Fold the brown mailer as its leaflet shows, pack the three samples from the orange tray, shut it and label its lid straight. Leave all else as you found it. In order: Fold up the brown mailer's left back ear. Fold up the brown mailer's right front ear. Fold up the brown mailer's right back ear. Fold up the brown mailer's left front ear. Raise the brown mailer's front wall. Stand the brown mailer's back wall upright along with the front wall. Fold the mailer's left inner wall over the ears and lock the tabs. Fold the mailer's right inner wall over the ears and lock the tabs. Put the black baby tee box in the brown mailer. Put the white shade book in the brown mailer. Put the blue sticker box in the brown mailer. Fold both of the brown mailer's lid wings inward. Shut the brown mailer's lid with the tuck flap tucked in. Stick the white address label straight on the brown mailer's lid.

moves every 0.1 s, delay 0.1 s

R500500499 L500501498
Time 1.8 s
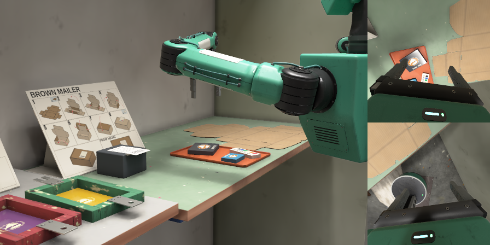C510 R662559735500600500583500556110e749521711 L520554713500600500583500556110e491515624

R500499499 L500499499
R499496499e504500497 L499496499e505491506
R499492499e503495497 L499492499e505487506
R499487499e504490497 L499488499e504482506
R499484498e504487497 L500484499e505479506
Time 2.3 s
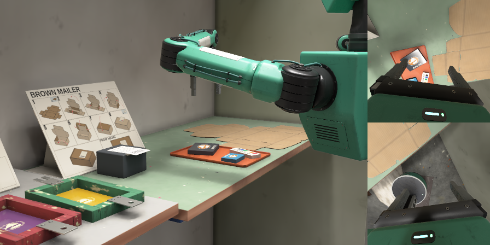C510 R662556735500600500583500556110e749519711 L521551713500600500583500556110e491513624

R499480498e503484497 L500480499e505476506
R499476499e503484497 L500477498e505475506
R499475499e503483498 L499475498e505473506
R500477499e504482497 L499477498e505473506
R500478499e504482497 L499478499e505473506
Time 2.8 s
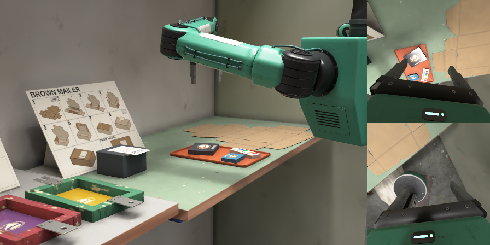C510 R662544735500600500583500556110e749508711 L520539713500600500583500556110e491502624

R499477499e504481497 L500478499e505472506
R499477498e504481497 L500478499e505472506
R499478498e504482497 L500478498e505473506
R499478499e504482497 L500478498e505474506
R499478499e504482497 L499478498e505474506
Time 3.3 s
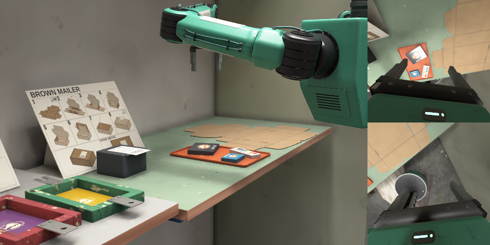C510 R662532735500600500583500556110e749496711 L521527713500600500583500556110e491490624

R500477498e504482497 L499478499e506473507
R500477498e504482496 L499478499e506472507
R499481499e504484497 L500481498e505475507
R499481499e504484497 L500481498e505475506
R499479499e504484497 L500479499e506474507
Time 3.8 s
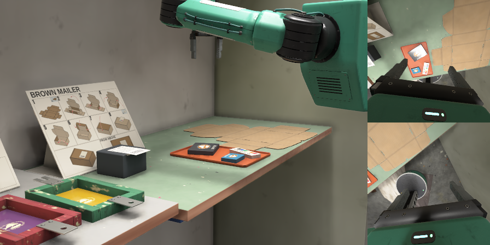C510 R662520735500600500583500556110e749484711 L521515713500600500583500556110e491478624

R499478498e504484497 L500479499e506474507
R500479498e504484497 L499480498e505475507
R500479499e505483496 L499480498e505474506
R499479499e504483496 L499479498e506474507
R499481498e504486497 L500481499e506477507
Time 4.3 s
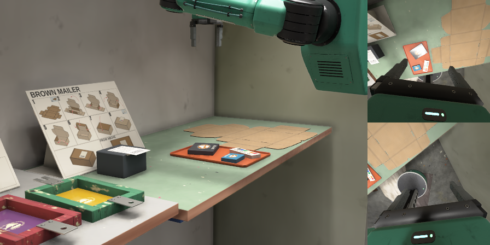C510 R662509735500600500583500556110e749472711 L520504713500600500583500556110e491467624

R499480498e504486497 L500481499e506476507
R499482499e504486497 L500482499e505476507
R499480499e504484497 L499480498e505475507
R499478498e505483496 L499479498e505473507
R499477498e505482496 L499478498e506472507
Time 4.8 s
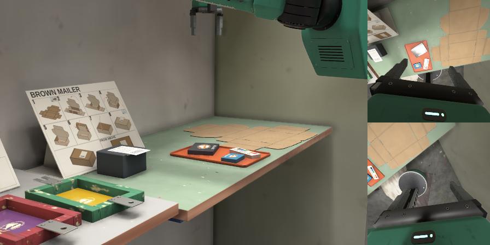C510 R662497735500600500583500556110e749459711 L520492713500600500583500556110e491453624

R500479498e505484496 L500479498e506474507
R500482499e505485496 L500482498e505476507
R499487499e505487496 L500487499e505478507
R499491499e505493496 L499492499e505484507
R499495498 L499497499
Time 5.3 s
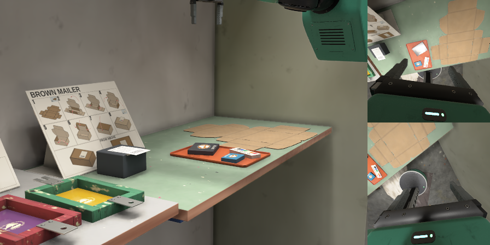C510 R662488735500600500583500556110e749449711 L521483713499600500583500556110e491444623

L499499498
hold
hold
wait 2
L500503499
L500508500
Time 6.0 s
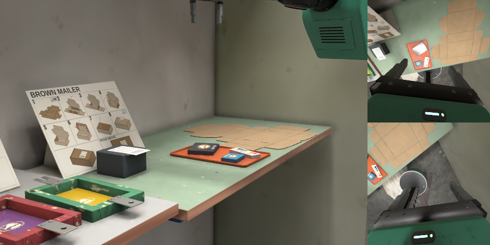C510 R662488735500600500583500556110e749449711 L520483713500600500583500556110e491444623

L501515500e505507511
L502522501e504516512
L503529501499500501500e505521514
L504536501499499501500e505527514
L506541500e505534514
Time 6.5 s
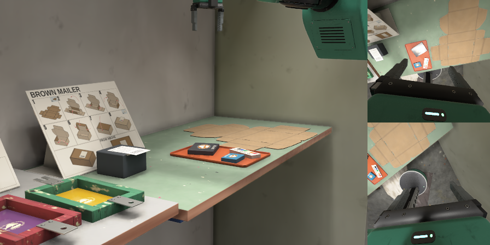C510 R662488735500600500583500556110e749449711 L521492714499600499583501556110e491451625

L507546499500499500500e505538512
L508550498500498500500e507541511
L509552497500498500500e509545510
L511553496500497500500e511549507
L512554494500497500500e512550503
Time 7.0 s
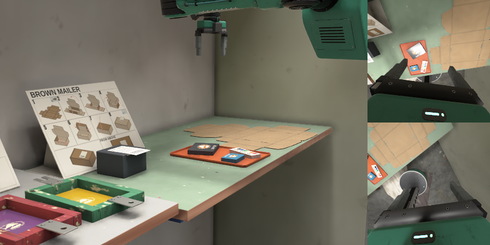C510 R662488735500600500583500556110e749449711 L526519714499600498581502559110e492480627

L512553491501496500500e513550499
L511552489501495499500e515550497
L511550488501494499500e516548494
L511548486501494500500e517545493
L511544485501494500500e518541492
